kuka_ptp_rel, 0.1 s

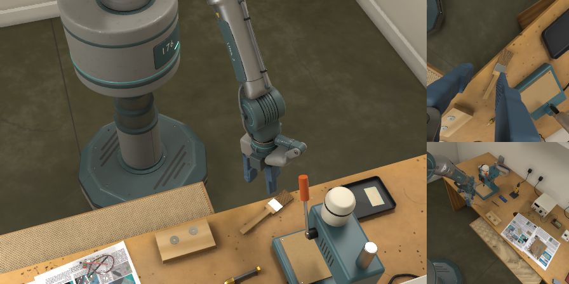R joints 29 55 88 6 24 69, 623 -312 79, 21 -7 -98, 95 -21 22, 48. Torso joints 233. Camera 789 -990 1132, -26 55 -79, 89 45 2

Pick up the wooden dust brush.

PTP_REL {A1 -0.08, A2 1.05, A3 -1.20, A4 -0.53, A5 -0.06, A6 3.15}
